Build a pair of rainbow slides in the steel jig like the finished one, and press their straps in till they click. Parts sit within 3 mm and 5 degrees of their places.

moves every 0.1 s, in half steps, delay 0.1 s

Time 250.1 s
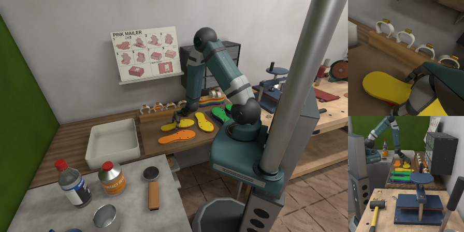C532 R490662478468594492475500597047t515504625i515589626m506544574e530528440

Rt500510500i500489500
Rt500510500
Rt500501500i500499500
Rt500503500i500497500m500500498
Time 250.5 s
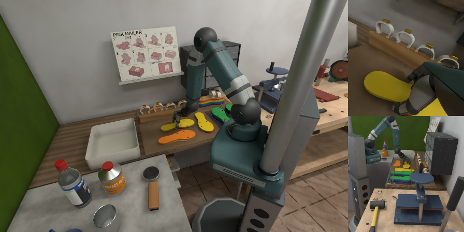C532 R490662478468594492475500597036t515511625i515581626m506544574e530528440

Rt500507499i500493499m500500497
Rt500510499i500490499m500500497
R500498500t501511499i501489499m500500497
R500496500t500512499i501489499m500500497
R500496500m500500497
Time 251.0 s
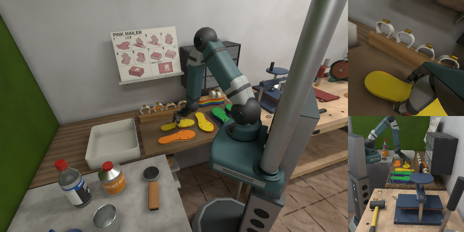C532 R490662479468594492475500597032t515514624i515578625m506544570e530528440

Rm500500497
Rt501511499m500500497
hold
R500496500i501490499m500500497
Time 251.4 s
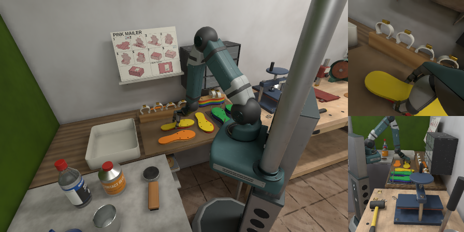C532 R490661479468594492475500597030t515515625i515577625m506544566e530527440

R500484500
R500468500
R500450498m500501498
R500438498
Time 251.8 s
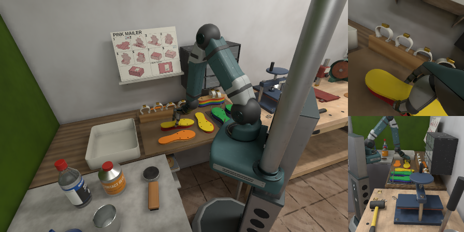C532 R490655478468594492475500597029t515516625i515576626m506544564e534523435

R500440500
R500452500
R500474500
hold
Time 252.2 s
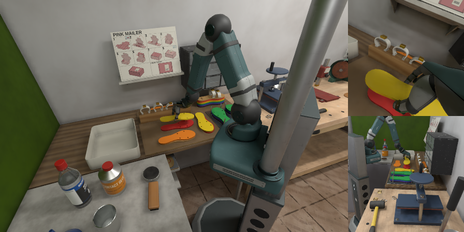C532 R490645478468594492475500597029t515516625i515576626m506545563e540516428

Rt501512498i501488498
hold
B499500501
B495500506
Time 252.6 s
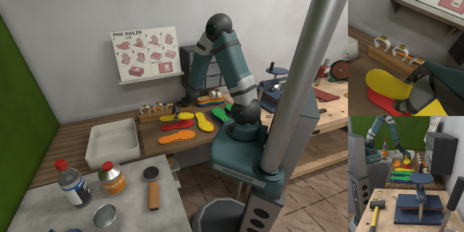C532 R490645478468594492475500597027t516518624i515575625m506545563e540516428

B487500515
B478500524
R503496496500500500500 B469500530
B460499537
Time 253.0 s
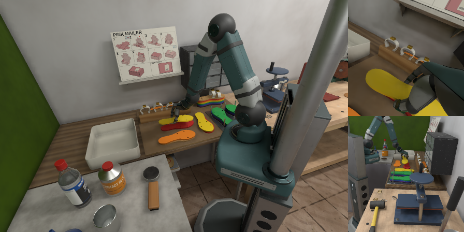C532 R489645466469594489466500594027t516518624i515575625m506545563e544516420

B453499547
B448499555
R501500498 B443498563
B439498571
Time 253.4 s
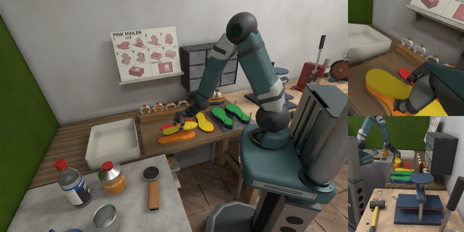C532 R497645439471594483450500587026t516518624i515575625m506545563e559516404

B436497575
B436497578
B436497579
B438497577
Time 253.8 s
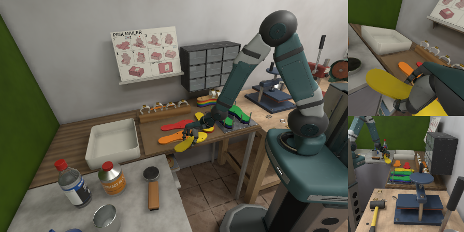C532 R513645408476594477432500573026t516518624i515574625m506545563e581516387

B441497574
B445497569
B451497562
B457498554
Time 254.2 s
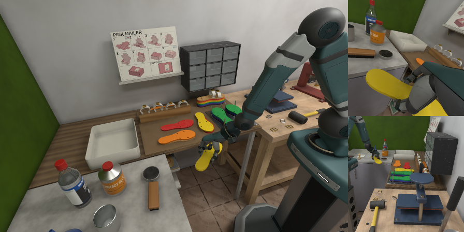C532 R532645383481594473418500557026t516518624i515574625m506545563e602516377

B465499543
B473499533
R498500501 B482499524
B491500512
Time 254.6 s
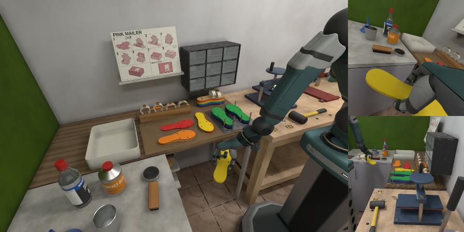C532 R543645373484594471413500549026t516518624i515574625m506545563e614516374

R497502502 B495500504
Rt500510499 B491500502
R500500500 B481500503
B471500503
